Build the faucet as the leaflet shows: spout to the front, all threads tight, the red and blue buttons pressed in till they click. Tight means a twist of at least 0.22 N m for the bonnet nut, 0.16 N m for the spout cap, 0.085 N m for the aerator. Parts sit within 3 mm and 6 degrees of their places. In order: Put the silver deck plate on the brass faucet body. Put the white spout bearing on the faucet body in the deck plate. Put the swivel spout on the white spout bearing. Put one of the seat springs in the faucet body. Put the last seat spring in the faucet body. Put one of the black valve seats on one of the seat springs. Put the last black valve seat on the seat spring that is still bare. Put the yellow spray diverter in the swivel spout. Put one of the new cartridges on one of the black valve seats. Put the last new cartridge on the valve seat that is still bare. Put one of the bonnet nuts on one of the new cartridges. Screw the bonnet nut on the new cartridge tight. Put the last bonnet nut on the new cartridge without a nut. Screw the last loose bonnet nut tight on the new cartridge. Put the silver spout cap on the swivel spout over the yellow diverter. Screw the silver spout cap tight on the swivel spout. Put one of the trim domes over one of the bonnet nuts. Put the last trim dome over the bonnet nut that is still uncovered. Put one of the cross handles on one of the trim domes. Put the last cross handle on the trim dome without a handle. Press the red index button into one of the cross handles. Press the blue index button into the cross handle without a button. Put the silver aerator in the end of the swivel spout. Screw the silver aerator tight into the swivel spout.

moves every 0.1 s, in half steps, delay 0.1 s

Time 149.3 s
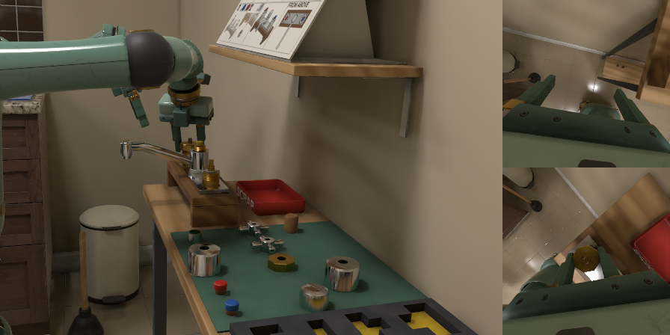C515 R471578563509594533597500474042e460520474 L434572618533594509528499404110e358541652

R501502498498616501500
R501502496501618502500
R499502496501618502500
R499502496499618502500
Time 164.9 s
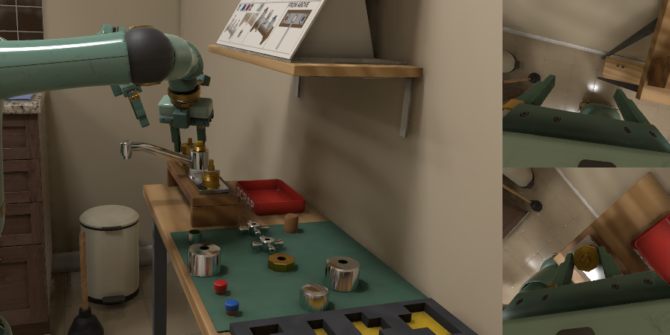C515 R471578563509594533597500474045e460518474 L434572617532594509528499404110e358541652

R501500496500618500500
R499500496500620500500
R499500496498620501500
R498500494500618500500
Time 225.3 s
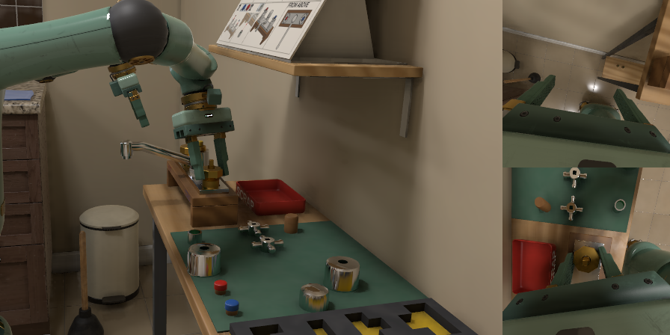C515 R487579512521594473420501439047e460509459 L434572618532594509528499404110e358541652

R501498502500454500500
R502500501500422500500
R501500502500396500500
R499500502501386502500
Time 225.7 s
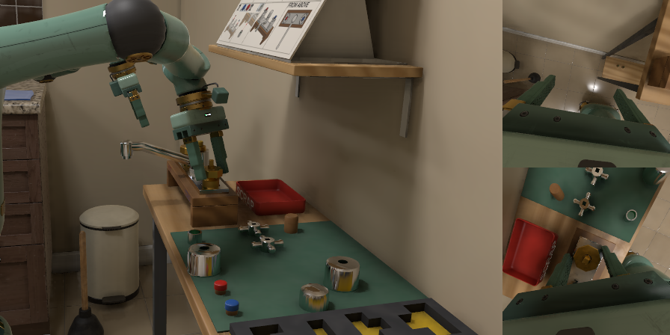C515 R487578513529594482448500415056e459507455 L434572618533594509528499404110e358541652

R499498504501384502500
R499498504502384499500
R497500505502384499500
R495500506500384500500
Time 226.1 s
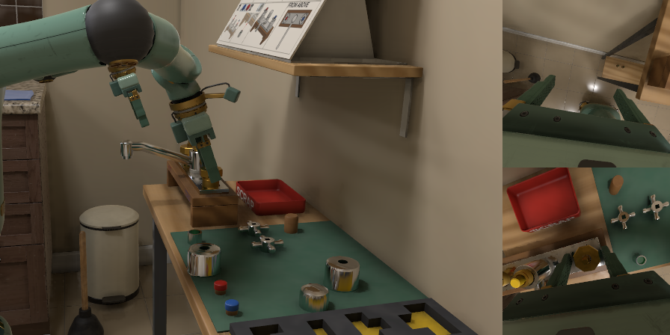C515 R487578514532594511533499406056e457509439 L434572618533594509528499404110e358541652

R495500504501386502500e490510465
R497498503502396501500
R497498503502412501460
R498500501502440499460
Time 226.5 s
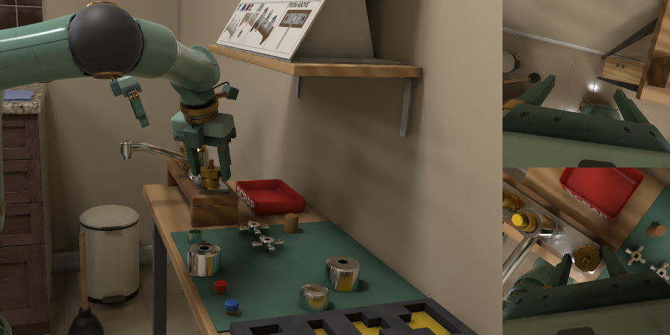C515 R486578515512594531593500463056e455512432 L434572618533594509528499404110e358541652

R498500501502472499460
R498500499500512500490
R499500498498546501490
R501500498498578501490
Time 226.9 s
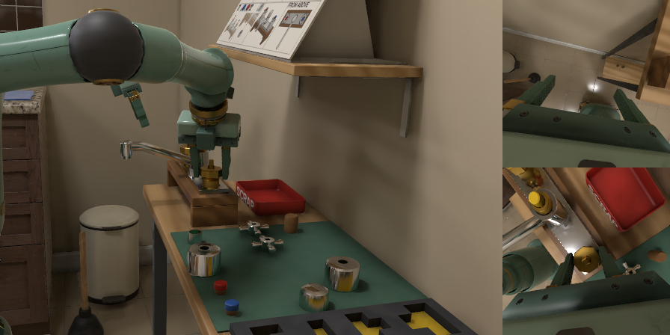C515 R486579515505594534599500484045e455513431 L434572618532594509528499404110e358541651

R501500496500602500500
R501500496500614500500
R498500494498618501500
R498498494498618501500
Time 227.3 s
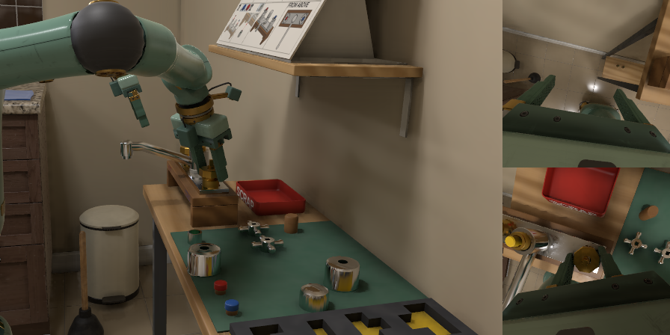C515 R487579515526594522565500424045e456510434 L434572618532594509528499404110e358541652

R496498495500618500500e512480571
R496498495500618500500
R494498495498616501500
R494498495498608501500
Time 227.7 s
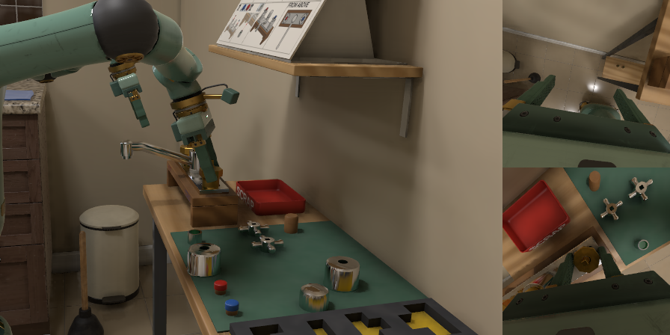C515 R487579513533594494481500402045e458507448 L434572618532594509528499404110e358541652

R495498497498594499500
R496498499498564499500
R496496501500534500500
R496496501500516500500
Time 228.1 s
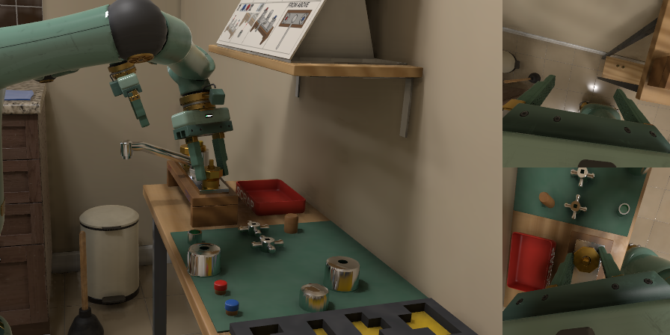C515 R487579512522594474424500435045e459508459 L434572617532594509528499404110e358541651

hold
hold
R497496503500502500514
R497496503500502500511
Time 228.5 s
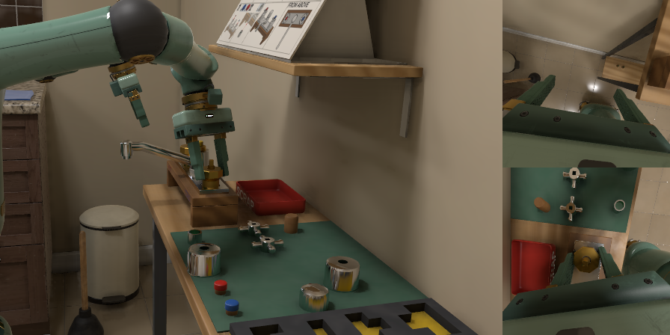C515 R487579512520594473420500440045e460508459 L434572617532594509528499404110e358541652

hold
R500498500
R501500498500490500500
R500500500499466498500
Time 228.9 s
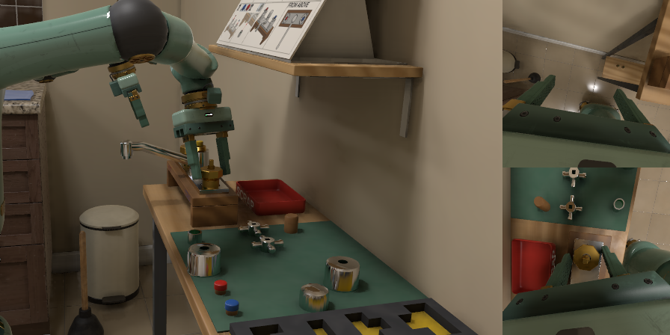C515 R487578513520594472420500441056e460508460 L434572618533594509528499404110e358541652

R501498502499440498500
R501498502500416500500
R501500502500402500500
R501500504502398499500
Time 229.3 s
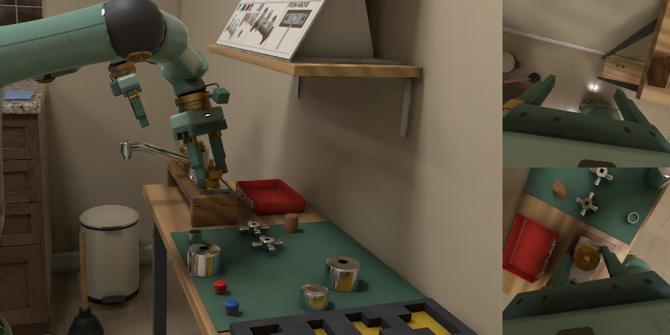C515 R487578513530594483452499412056e459507454 L434572618533594509528499404110e358541652

R499498504502398499500
R497498505500398500500
R497500505500396500500e487506448
R497500503500396500500
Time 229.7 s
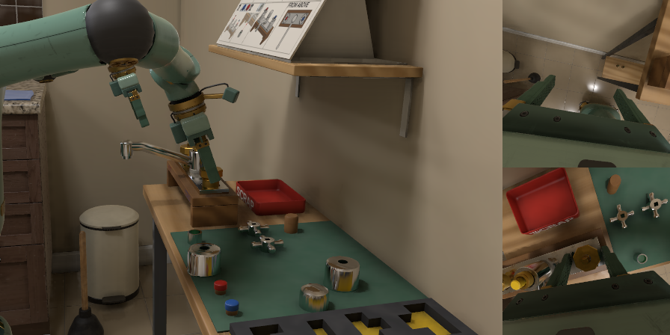C515 R487578514533594509529500404056e457508440 L434572618533594509528499404110e358541652

R496498501500398500500
R497500503501398502500
R497500503501406502500
R496500501502424499500
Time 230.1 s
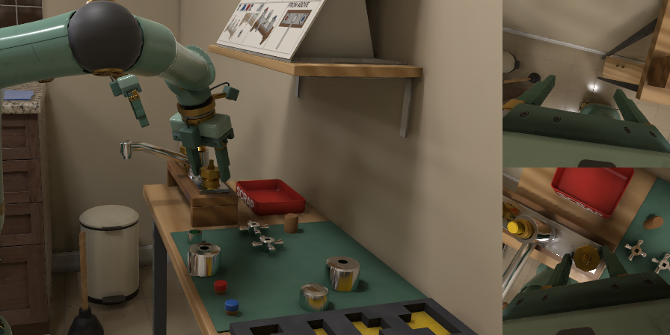C515 R486579515516594530588500453056e455511432 L434572617533594509528499404110e358541651

R496498501502448499460
R498498501500476500460
R500500500500494500460
R498500499500500500490
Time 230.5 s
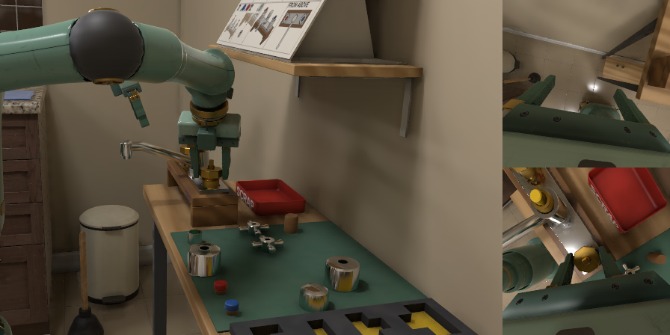C515 R486579515503594534600500492045e455513432 L434572617532594509528499404110e358541651

R498500499500512500490
R499500498500538500490
R501500498498568501500
R501500498498592501500
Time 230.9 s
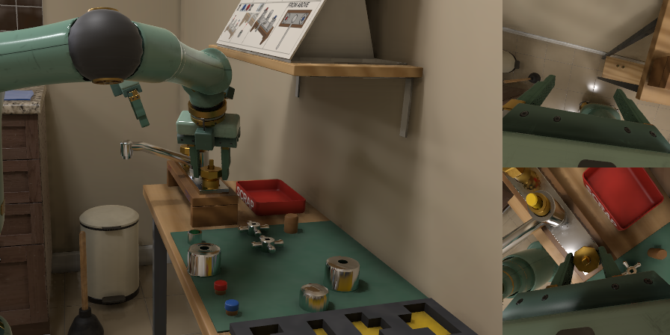C515 R486579515507594534598500479045e455513431 L434572618532594509528499404110e358541651

R501500496500604500500
R501498496500604500500
R499498496500588500500e507476540
R497498497500564500500
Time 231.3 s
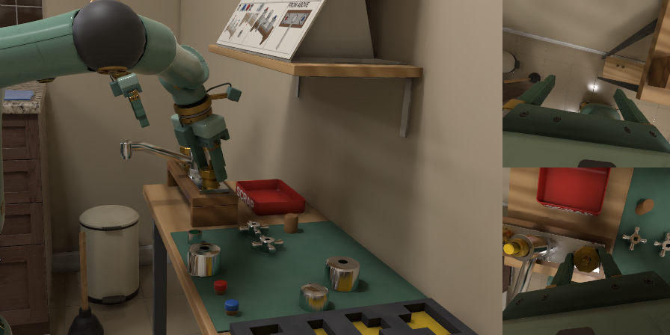C515 R487579514528594520558500419045e456510435 L434572618532594509528499404110e358541651

R497498497500548500500
R495498497500540500500
R495498497500536500500
R495498497500536500500
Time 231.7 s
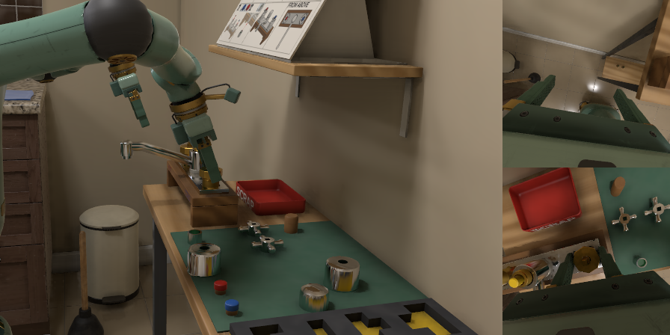C515 R487579514533594509525500403045e457507441 L434572618532594509528499404110e358541652

R495498497500536500500
R496498499500536500500
R496498499500538500500
R496498499500538500500
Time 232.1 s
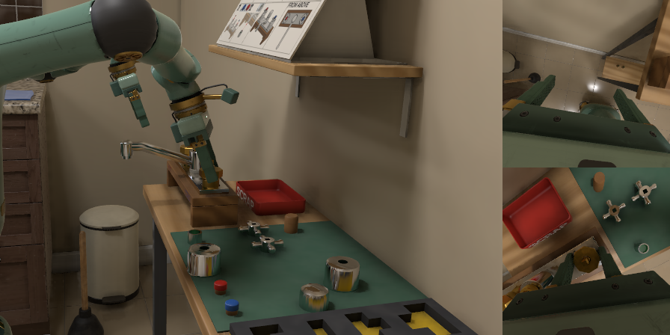C515 R488579513535594498495500400045e458506446 L434572618532594509528499404110e358541652

R496498499500536500500
R496498499500536500500
R496498499500536500500
R496498499501536502500
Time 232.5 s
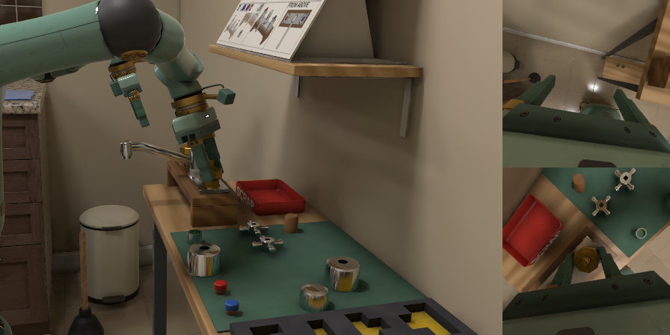C515 R487579513533594490471500404045e459506451 L434572617532594509528499404110e358541651

R496498499501536502500
R496498499500536500500
R496498501500536500500
R496496501500536500500
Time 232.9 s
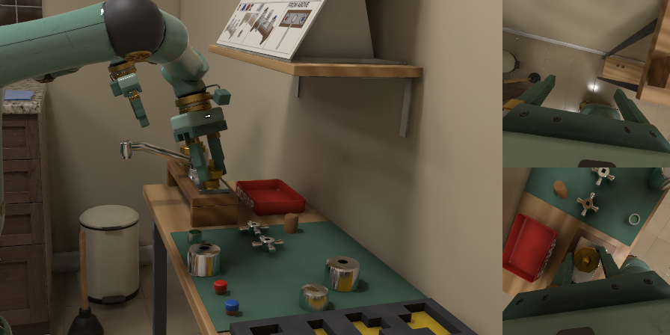C515 R487579513528594481443500418045e459507455 L434572618532594509528499404110e358541651

R496496501500536500500
R496496501500534500500
R496496501500528500500
hold
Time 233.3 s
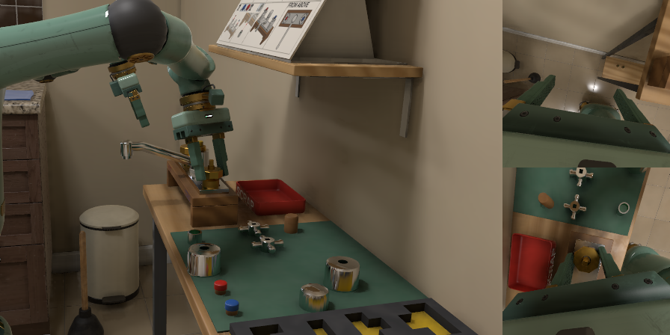C515 R487579512522594474423500436045e459508459 L434572617532594509528499404110e358541651

hold
hold
R499496502500500500514
R499496502500500500511
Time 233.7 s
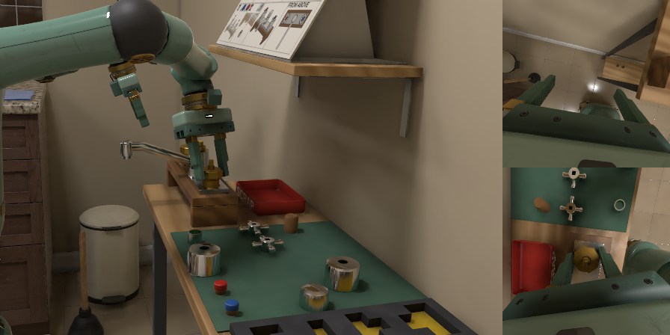C515 R487579512520594473420500440045e459508459 L434572617532594509528499404110e358541651

hold
hold
R499500498500492500500
R500498500498476501500
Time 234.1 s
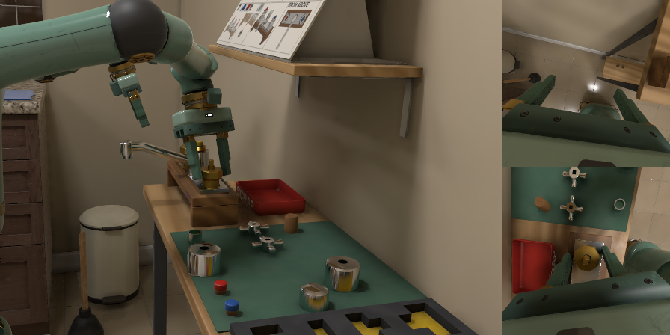C515 R487578513520594473420500440056e459508460 L434572618532594509528499404110e358541652

R500498500498456501500
R500500500500434500500
R501500502502420499500
R501498502500416500500
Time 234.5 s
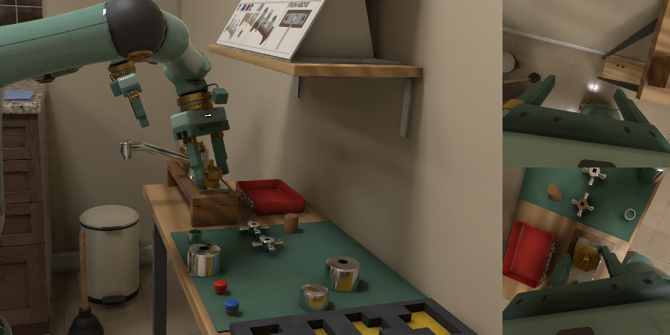C515 R487579513528594480443499418056e459507455 L434572618533594509528499404110e358541652

R499498502500426500500
R499500502500442500500
R499500502500464500460
R498500501502484499460
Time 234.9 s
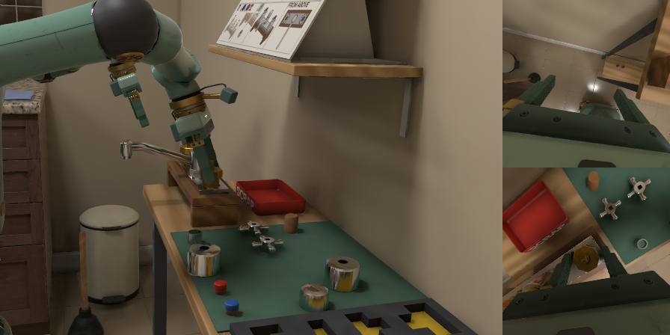C515 R487579513534594498496499400056e458507446 L434572618533594509528499404110e358541652

R500498500502496499460
R500498500500500500490
R500498500500508500490
R499498498500522500490e500490515
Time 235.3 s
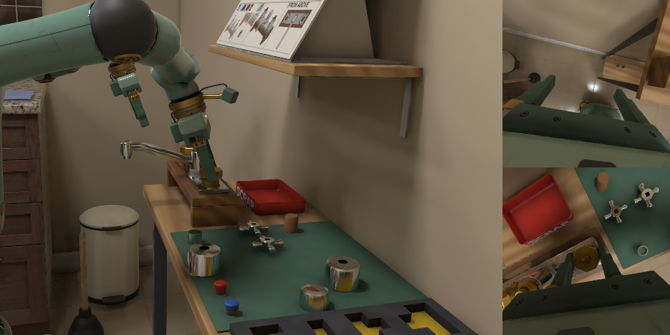C515 R487579514534594501504499400045e458507445 L434572618532594509528499404110e358541652

R499498498500532500500
R499498498500536500500
R499498498500536500500
R499498498500536500500
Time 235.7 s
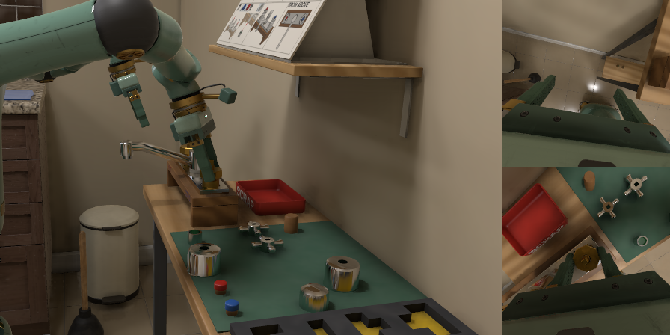C515 R487579513534594493482499402045e458506449 L434572618533594509528499404110e358541652

R499498498500536500500
R498498501500496500500
hold
hold
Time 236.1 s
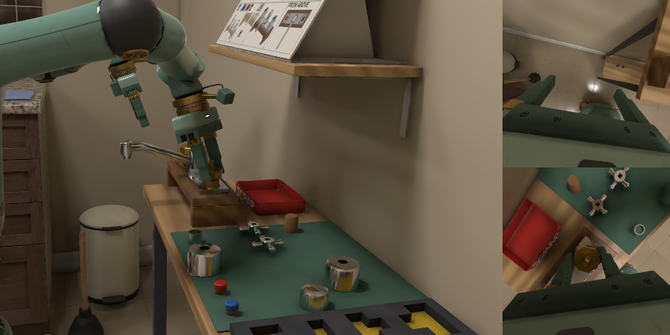C515 R487579513532594489468500405046e458506451 L434572618532594509528499404110e358541651

hold
hold
R498500499500504500500
R498500499500510500500
R498500499498512501500
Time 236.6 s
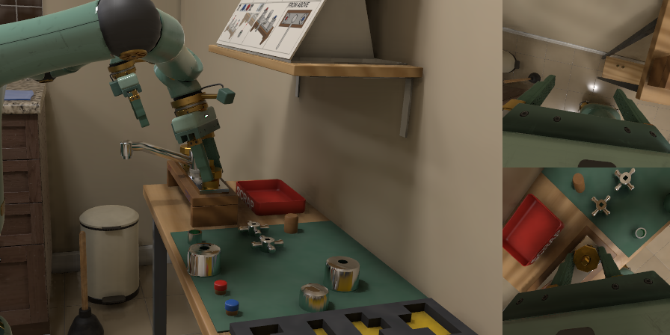C515 R487579513533594489470500405045e458506450 L434572618532594509528499404110e358541651

hold
R500500500500504500500
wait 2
R500500500500502500514
R500500500500502500512
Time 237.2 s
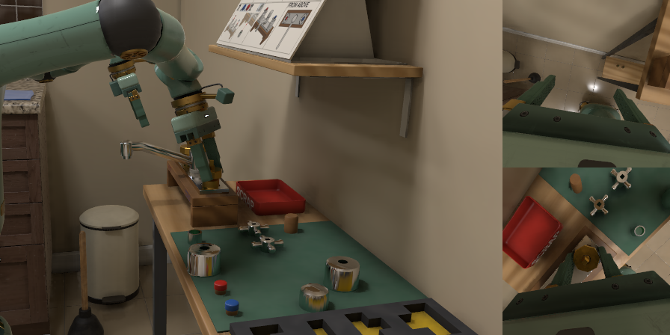C515 R487578513533594488467499406045e459506451 L434572618533594509528499404110e358541652

hold
hold
R498490499
R498474499
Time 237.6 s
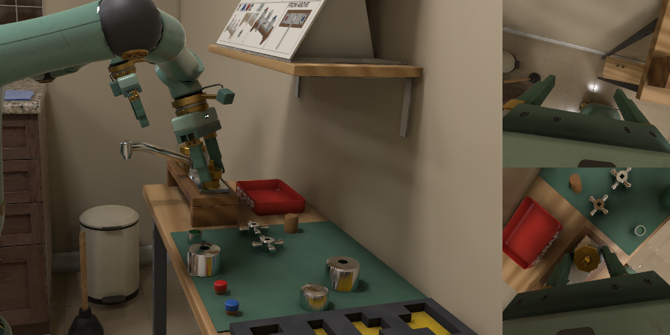C515 R487579513532594488466499406057e459506452 L434572618532594509528499404110e358541652

R498462499
R493458496
R485462490499496498500
R477466480499494498500
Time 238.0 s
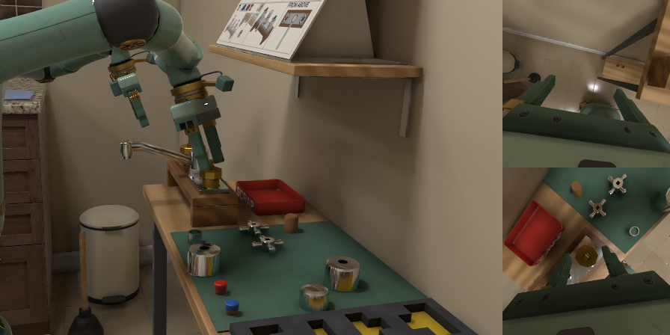C515 R486572513532594488466499406057e457502450 L434572618533594509528499404110e358541652

R473474464499494498500
R475484449499494498500
R486494431501490496500
R504504415500486494500
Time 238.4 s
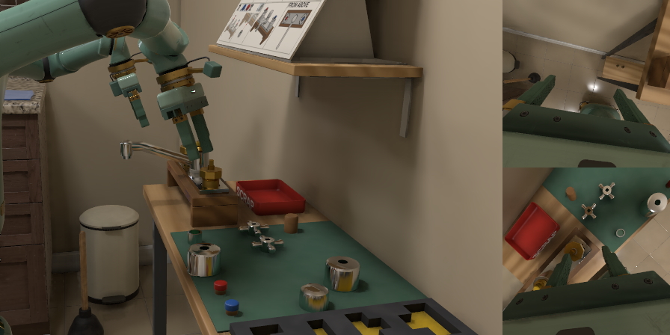C515 R481566505535593489471500404057e454499441 L434572618533594509528499404110e358541652

R525510407498484494500
R540516407498482494500
R550518413500480492500e459530418
R556520415499480490500e458530427
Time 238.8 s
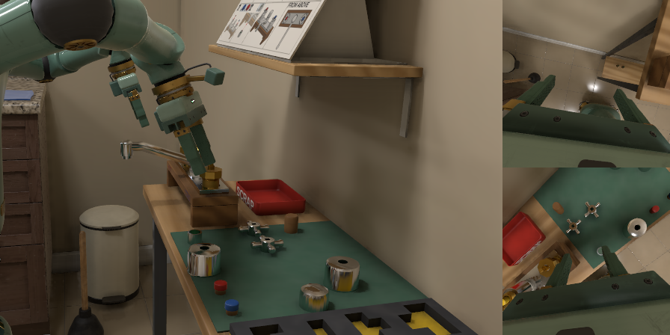C515 R486568486540591494483501401057e447503420 L434572618533594509528499404110e358541652

R561520418499480490496
R564520421499480490500
R565520423500480492500
R566522425500480492500
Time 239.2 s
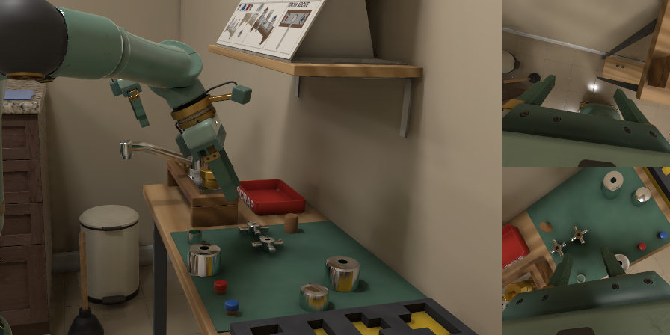C515 R500573468547588501500502400053e438511406 L434572618533594509528499404110e358541652

R567522424499480490500
R567524422499480490500
R562526421500482492500
R560526420500484492500
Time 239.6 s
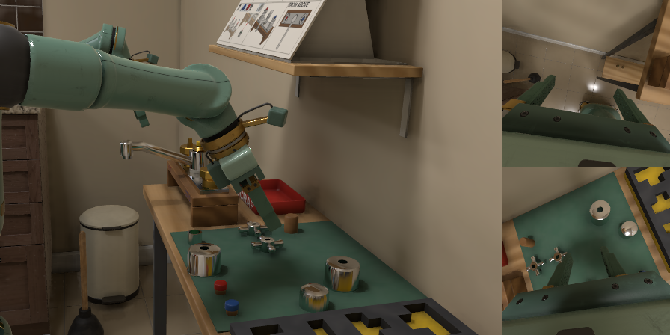C515 R514579451551586509516501401053e433518399 L434572618533594509528499404110e358541652

R552526422502486491500
R541528428502490493500
R529522442501492496500
R515516460
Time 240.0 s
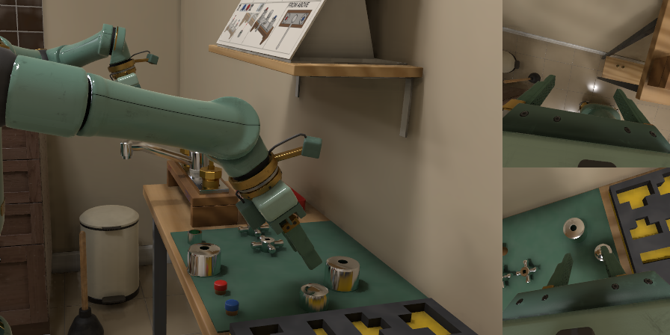C515 R526585433554583515526500403053e431523397 L434572617533594509528499404110e358541652

R508510477499498498500
R503504489
hold
R500498500
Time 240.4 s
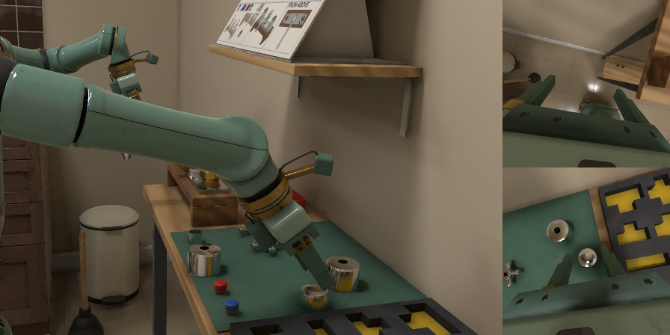C515 R528588427555582516529499404053e431524397 L434572617533594509528499404110e358541652

hold
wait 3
R499508502502498499500
R499518502
R501526502
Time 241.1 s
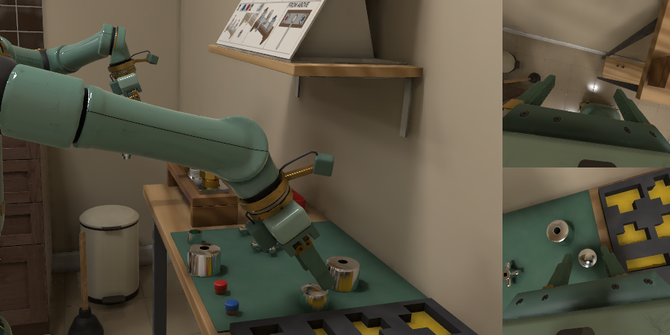C515 R528589427555582517529500404053e432524397 L434572618533594509528499404110e358541652

R501528502
R498528501
R498520499
R499510498
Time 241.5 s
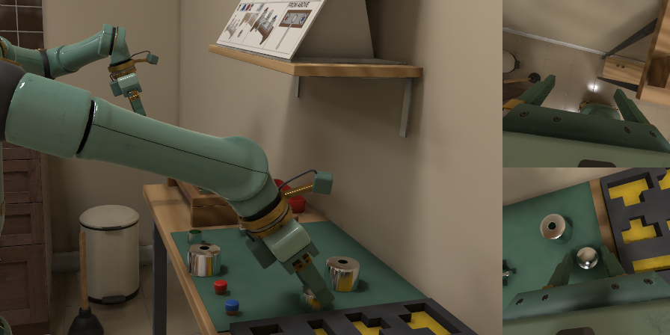C515 R528595428555582517529500404053e433526398 L434572618532594509528499404110e358541652

R500502500
hold
R498500501500500500460
R498500499500500500460
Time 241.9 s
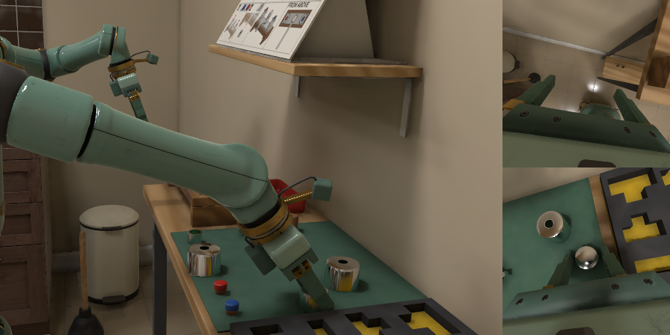C515 R528596427555582517529500404053e433527399 L434572618533594509528499404110e358541652

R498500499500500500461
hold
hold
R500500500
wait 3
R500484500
